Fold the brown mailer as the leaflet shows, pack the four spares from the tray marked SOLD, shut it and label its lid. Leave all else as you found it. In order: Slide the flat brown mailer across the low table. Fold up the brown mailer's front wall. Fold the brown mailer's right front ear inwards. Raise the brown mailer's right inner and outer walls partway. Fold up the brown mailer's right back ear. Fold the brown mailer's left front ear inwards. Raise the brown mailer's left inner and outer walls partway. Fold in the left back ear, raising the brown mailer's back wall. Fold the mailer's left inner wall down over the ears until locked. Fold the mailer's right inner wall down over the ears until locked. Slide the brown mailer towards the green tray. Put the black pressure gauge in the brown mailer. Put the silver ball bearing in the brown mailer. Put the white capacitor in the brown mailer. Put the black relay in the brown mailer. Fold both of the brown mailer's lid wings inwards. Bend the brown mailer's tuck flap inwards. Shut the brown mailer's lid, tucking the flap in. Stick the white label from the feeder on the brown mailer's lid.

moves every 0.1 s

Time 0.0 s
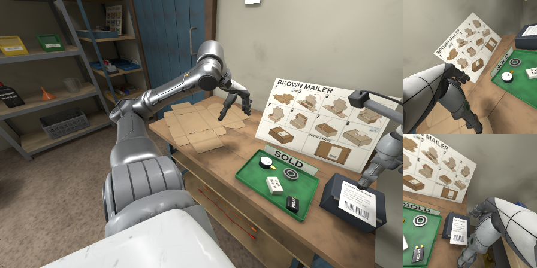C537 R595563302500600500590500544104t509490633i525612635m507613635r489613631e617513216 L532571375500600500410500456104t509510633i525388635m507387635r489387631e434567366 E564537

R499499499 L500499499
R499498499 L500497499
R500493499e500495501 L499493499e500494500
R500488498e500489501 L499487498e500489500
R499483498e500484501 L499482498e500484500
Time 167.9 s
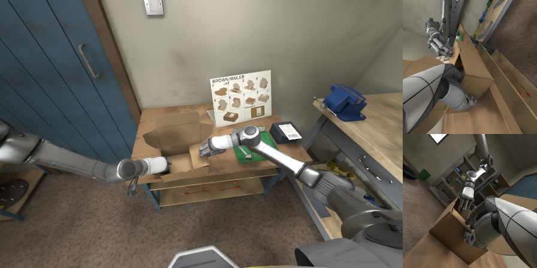C546 R505647358447584513417451474018t516536632i525571635m507569633r489544568e607613298 L452658347487585552404503471005t517460634i525440634m506439634r489453559e377552299 E491546

R496512496511503491500t499499501i500499500e505498497 Lt502481493
R498510498509504492500t499502500e506496499 Lt502481493
R498509498508504492500 Lt502481493
R499508498508503493500 Lt502481493
R499508498508503493500t500504499r500500501 Lt502481493
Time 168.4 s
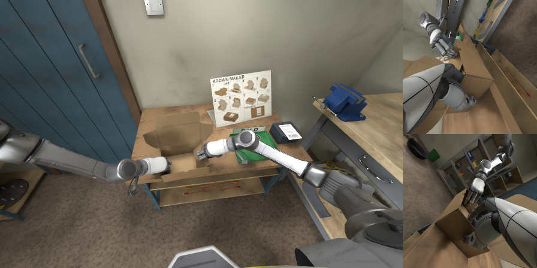C546 R505651358461587531409469473023t516532633i525573635m507571634r489544567e611610298 L452658347487585552404503471005t517460634i525440634m506439634r488453560e378552299 E491546

R498509498508504493500t500505499m500499500 Lt502481493
R498509498508504493500t500508498i500495499m500497500r500501500 Lt502481493
R498508498508504493500t500509498r500501498 Lt502481493
R497508496507506489500t500510497i500495499 Lt502481493
R496509496506508487500t501511497m500498499r500500498 Lt502481493
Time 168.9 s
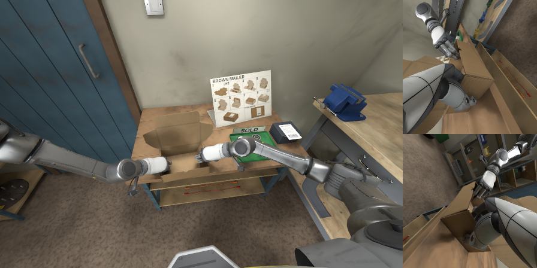C546 R504655357477585547403487478020t516533633i525570635m507569634r489545566e613604302 L452658347487585552404503471005t517460634i525440634m506439634r489453559e377552299 E491546

R497505498504507489500t501513497i499496500m500497499 Lt502481493
R499502501502506491500t501514496i499496499 Lt502481493
R501502502501505491500t501516496i499495499m500497499 Lt502481493
R502502503500505492500t501517495i500494499m500495499 Lt502481493
R503502504500504495500t501517495i500493499 Lt502481493
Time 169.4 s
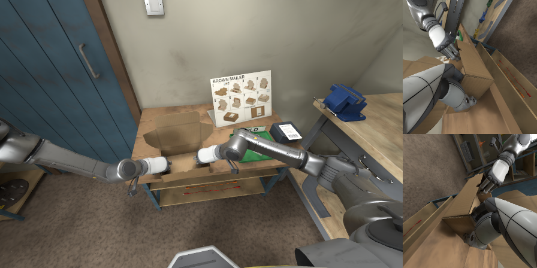C546 R504655358497585553401504488019t516534633i525570635m507569634r489545565e609604307 L452658347487585552404503471005t517460634i525440634m506439634r488453560e378552299 E491546

Rt501518494i499492498m499493498 Lt502482493m500506497
Rt502519493i499491497m499492497 Lt502482493
R503503501500500499500t502520493m499491497r500500499 Lt502482493
R504503501499498503500t502521492i499490498 Lt502482493
R504502500499495508500t502522492m500491497r500501499 Lt502482493
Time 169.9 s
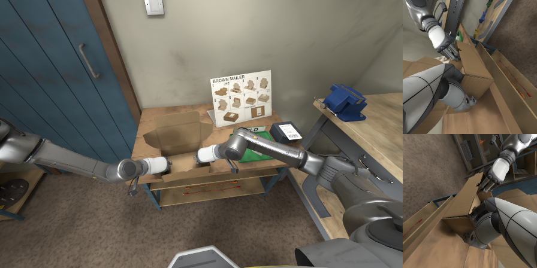C546 R505655358495585552401503487018t516535633i526570635m507569634r489545564e610604306 L453658347487585552404503471005t517460634i525439634m507439634r488453560e378552299 E491546

R505502500499494510500t502523491m500490496 Lt502482494
R504502501498494510500t502524491i498489497 Lt502482494
R503502501498494510500t502525491i498486496m499488496r500500499 Lt502482494
R503502501499494510500t502525490e504508488 Lt502481493
R502502501500496507500t502526490i498485495m499487495 Lt502481493
